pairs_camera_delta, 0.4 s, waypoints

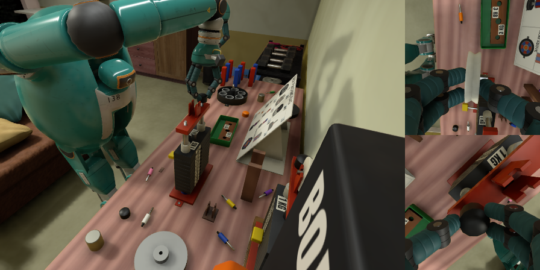R 2 -125 663, -10 86 50, -86 18 -47, 23, tips 0 -20 145, 12 20 146, -12 21 146. L 39 -321 787, -8 79 61, 92 29 -26, 9, tips 0 13 145, 12 -13 146, -12 -13 146. Base. Camera 623, 4 -80 -60

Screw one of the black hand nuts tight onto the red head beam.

R: position x=+0 y=+1 z=+1 rotation rx=+0.1 ry=-0.5 rz=-0.5 grip=-15 thumb thumb_x=+0 thumb_y=+15 thumb_z=-6 index index_x=+0 index_y=-10 index_z=-3 middle middle_x=+0 middle_y=-12 middle_z=-4 | L: position x=+0 y=+0 z=+0 grip=-9 thumb thumb_x=+0 thumb_y=-15 thumb_z=-6 index index_x=+0 index_y=+12 index_z=-5 middle middle_x=+0 middle_y=+11 middle_z=-4 | base forward=+0 left=+0 turn_left=+0.0
